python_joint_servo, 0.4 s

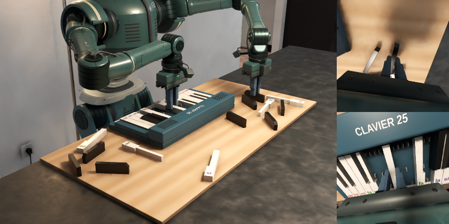R joints 76 37 -83 125 -99 95 87, 340 -105 60, 0 0 -100, -1 -100 0, 15. L joints 103 40 -117 95 -81 71 39, 486 210 46, -1 1 -100, 20 98 1, 11. Torso joints 437. Base. Camera 1138 -1120 587, -57 72 -40, 78 62 -1
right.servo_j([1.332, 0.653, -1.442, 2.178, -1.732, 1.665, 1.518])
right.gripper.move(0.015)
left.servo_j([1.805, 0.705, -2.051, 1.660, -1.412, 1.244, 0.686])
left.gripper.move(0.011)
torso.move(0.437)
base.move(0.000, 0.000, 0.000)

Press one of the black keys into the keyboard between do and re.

right.servo_j([1.309, 0.656, -1.461, 2.167, -1.764, 1.645, 1.505])
right.gripper.move(0.000)
left.servo_j([1.855, 0.713, -2.019, 1.662, -1.371, 1.309, 0.674])
left.gripper.move(0.000)
